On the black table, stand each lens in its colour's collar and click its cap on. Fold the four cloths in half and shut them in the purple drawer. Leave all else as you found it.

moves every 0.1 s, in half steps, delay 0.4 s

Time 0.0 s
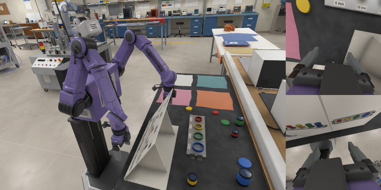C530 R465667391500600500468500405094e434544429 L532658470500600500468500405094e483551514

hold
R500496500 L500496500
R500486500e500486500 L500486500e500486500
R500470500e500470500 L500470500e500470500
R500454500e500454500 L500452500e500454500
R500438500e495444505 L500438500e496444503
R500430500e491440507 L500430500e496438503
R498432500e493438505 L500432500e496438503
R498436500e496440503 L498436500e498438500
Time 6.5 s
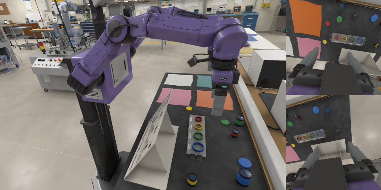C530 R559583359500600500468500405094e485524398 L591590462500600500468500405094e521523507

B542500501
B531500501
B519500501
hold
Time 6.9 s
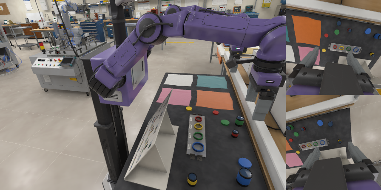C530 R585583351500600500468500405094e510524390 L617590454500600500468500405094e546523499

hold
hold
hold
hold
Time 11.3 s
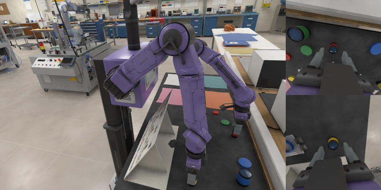C530 R541665354500600500468500405065e525530373 L616666418500600500468500405060e570565471

hold
hold
hold
R500500502500500500494 L500500502500500500494
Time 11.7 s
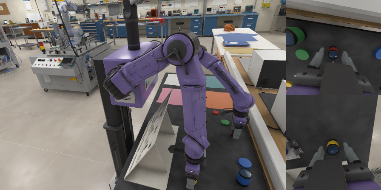C530 R540672354500600500468500405065e528536369 L616673418500600500468500405060e570571470

hold
R500500500500500500494 L500500500500500500494
hold
R500500500500500500494 L500500500500500500494
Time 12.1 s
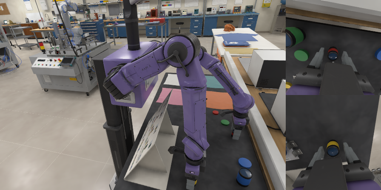C530 R540673354500600500468500405065e528537369 L616674418500600500468500405060e570572470

hold
R500500500500500500494 L500500500500500500494
hold
R500500500500500500494 L500500500500500500494
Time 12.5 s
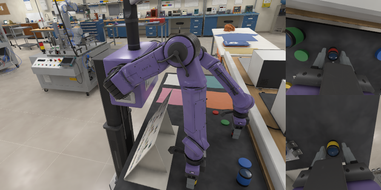C530 R540673354500600500468500405048e528537369 L617674418500600500468500405042e570572470

hold
R498500500500500500494 L498500500500500500494
hold
hold
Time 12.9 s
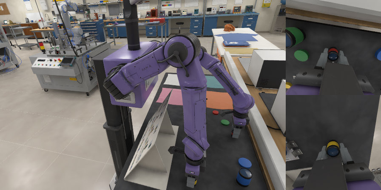C530 R541673354500600500468500405039e528537369 L617674418500600500468500405031e570572470

hold
hold
R500500500
Re492498485
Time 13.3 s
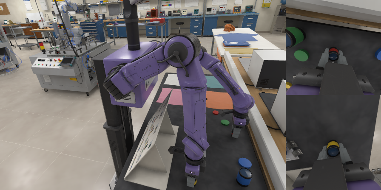C530 R540673354500600500468500405038e528537368 L616674418500600500468500405031e570572470

Re487498478
Re484498472
Re484498472
hold
Re484500474
Re484500474
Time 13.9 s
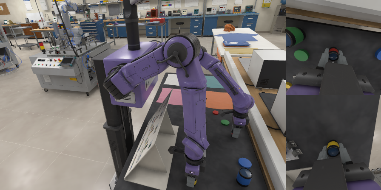C530 R540673354500600500468500405038e527536367 L616674418500600500468500405031e570572470

Re482500470
Re482500472
Re480502471
R500498502e478500471 L500496500
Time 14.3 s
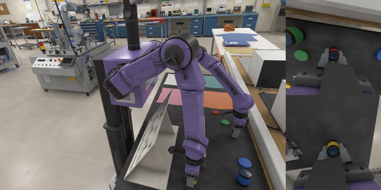C530 R540673354500600500468500405038e525536364 L616674418500600500468500405031e570572470

R505480503e470486476 L496480503
R511456505 L493458507
R515436506 L489438510
R516428512 L482430515
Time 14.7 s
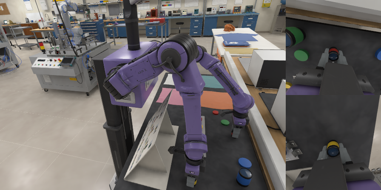C530 R540673354500600500468500405038e522536360 L616674418500600500468500405031e570572470

R527440537 L470444528
R541460565 L454464547
R551478590 L442484563
R559486605 L436492574
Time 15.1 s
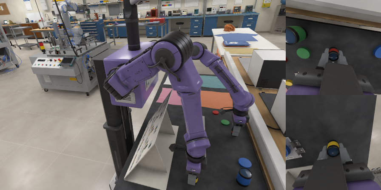C530 R542669354500600500468500405038e517533357 L616670419501600500468500405031e570567471

R560490611 L432496576
R558490613 L430496576
R556492611 L428496577
R558492611e531506564 L430496574
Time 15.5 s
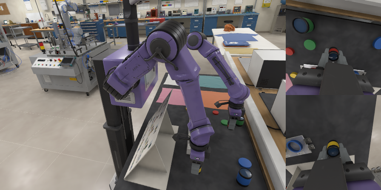C530 R547661361500600500468500405038e516528362 L610663424501600500468500405031e569554474

R560492611e529510563 L430496576
R560490611e527512561 L432496576
R560490613e526516557 L432496576
R558492609e526518553 L433496572
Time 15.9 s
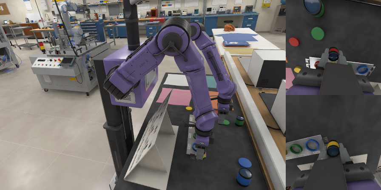C530 R556660378499600499468499405038e523528374 L600662436501600499468500405031e566543478

R544494583e519514538 L447498556
R525496549e511510523
Re503504510
hold
